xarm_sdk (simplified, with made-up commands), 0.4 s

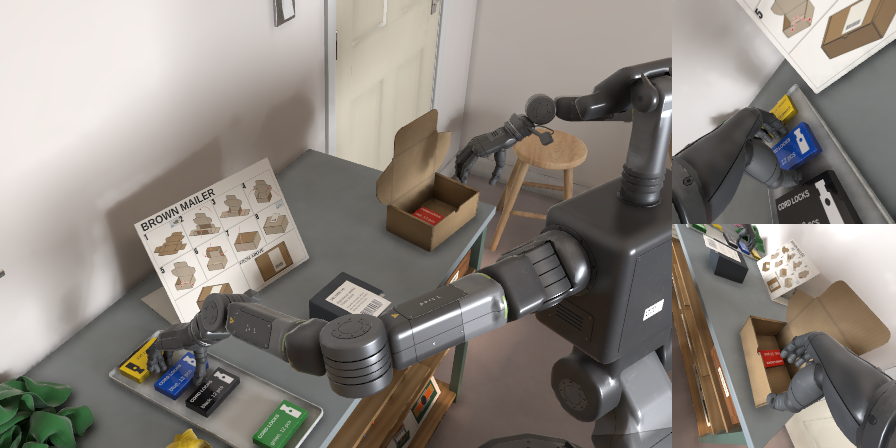R 518 -128 911, 7 15 -99, 40 90 17, 61, tips 15 9 125, 22 85 125, 3 84 125, -13 85 122, -28 87 109. L 433 705 805, -4 21 -98, -90 -43 -5, 61, tips 15 -9 125, 21 -85 126, 4 -84 126, -13 -85 122, -28 -87 109. Base. Camera -501 959 1831, 68 -44 -59, -55 -84 0
right.set_servo_cartesian([517.8, -128.0, 910.8, 170.2, 0.0, 155.8])
right.set_gripper_position(536)
right.move_thumb(15.1, 9.0, 124.7)
right.move_index(21.5, 84.6, 125.2)
right.move_middle(3.5, 84.5, 125.2)
right.move_ring(-12.7, 84.8, 122.0)
right.move_little(-27.6, 86.5, 108.9)
left.set_servo_cartesian([433.2, 705.0, 805.0, -176.9, 11.9, -63.7])
left.set_gripper_position(538)
left.move_thumb(15.3, -8.6, 124.5)
left.move_index(21.4, -84.7, 125.9)
left.move_middle(4.4, -84.1, 125.7)
left.move_ring(-12.7, -85.0, 121.6)
left.move_little(-27.7, -86.9, 109.3)
base.move(0.0, 0.0, 0.0)

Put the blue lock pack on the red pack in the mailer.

right.set_servo_cartesian([517.7, -128.4, 910.9, 170.2, 0.0, 155.7])
right.move_thumb(15.2, 9.1, 124.7)
right.move_index(21.5, 84.8, 125.2)
right.move_middle(3.5, 84.6, 125.2)
right.move_ring(-12.7, 85.0, 122.0)
right.move_little(-27.3, 86.4, 108.9)
left.set_servo_cartesian([431.9, 704.6, 798.9, -176.9, 11.9, -63.7])
left.set_gripper_position(528)
left.move_thumb(15.0, -10.1, 124.4)
left.move_index(21.4, -84.2, 125.9)
left.move_middle(4.4, -82.7, 125.7)
left.move_ring(-12.7, -83.4, 121.6)
left.move_little(-27.7, -85.4, 109.3)
